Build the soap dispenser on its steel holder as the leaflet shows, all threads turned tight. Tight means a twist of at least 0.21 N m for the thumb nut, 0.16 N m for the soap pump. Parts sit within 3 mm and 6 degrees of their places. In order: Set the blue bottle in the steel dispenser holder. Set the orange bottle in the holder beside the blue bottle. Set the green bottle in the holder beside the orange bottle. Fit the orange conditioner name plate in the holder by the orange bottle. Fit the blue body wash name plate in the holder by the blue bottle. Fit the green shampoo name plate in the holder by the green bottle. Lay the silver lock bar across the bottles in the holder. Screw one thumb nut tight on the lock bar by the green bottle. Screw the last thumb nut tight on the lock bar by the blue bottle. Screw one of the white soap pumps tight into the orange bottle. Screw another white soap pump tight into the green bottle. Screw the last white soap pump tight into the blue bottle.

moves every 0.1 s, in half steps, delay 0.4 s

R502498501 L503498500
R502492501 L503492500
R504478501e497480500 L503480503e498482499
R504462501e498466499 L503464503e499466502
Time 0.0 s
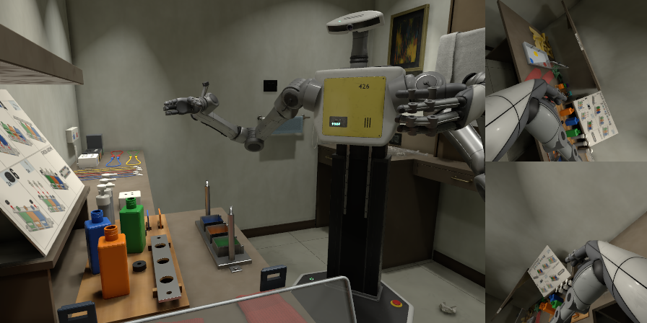C512 R443508556517504401402508484104t509490633i525612635m507613635r489613631e515555655 L576505402408498538537466587104t509510633i525388635m507387635r489387631e672563453

R504454501e500456497 L503454503e499456502
R503460503e501460498 L503460500e500460503
R503474500e501472498 L503474500e500472503
hold
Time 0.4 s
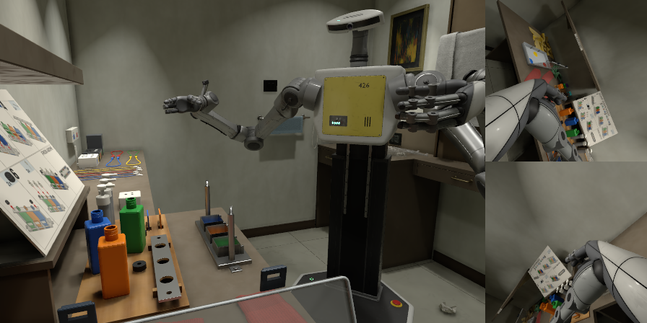C512 R443506556517504401402508484104t509490633i525612635m507613635r489613631e515554655 L576502402408498538537466587104t509510633i525388635m507387635r489387631e672561452

hold
hold
hold
R503496503
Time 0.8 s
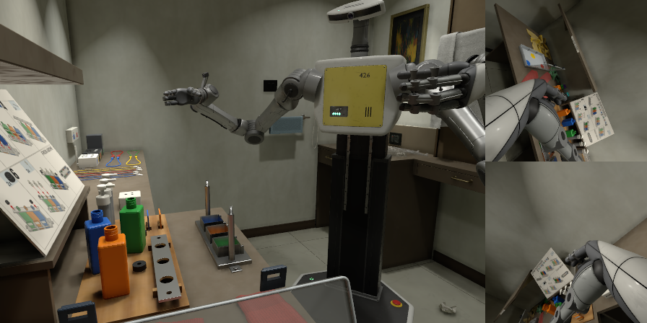C512 R443499556517504401402508484104t509490633i525612635m507613635r489613631e515546655 L576496402408499538537466587104t509510633i525388635m507387635r489387631e673553453

B502499499
B510496496
B521491491
B533486486
B543482482
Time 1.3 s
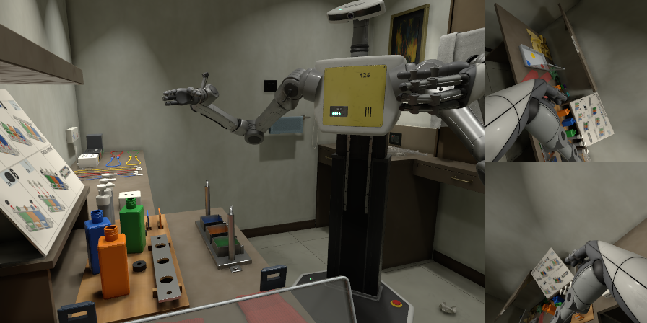C512 R443499556516504401402508484104t509490633i525612635m507613635r489613631e515546655 L576496402408498539537466587104t509510633i525388635m507387635r489387631e672553453

B552479479
B557476476
B560474475
B560474474
